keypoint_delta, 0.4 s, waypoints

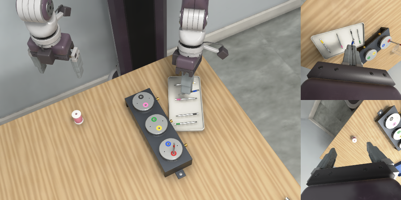R -269 770 594, 0 100 0, 98 0 -18, 94. L 72 891 606, -6 94 -34, -36 -34 -87, 4. Camera 983, -3 84 54, 100 4 0

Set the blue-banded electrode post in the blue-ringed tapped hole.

R500500500 L489506470475426415489430385
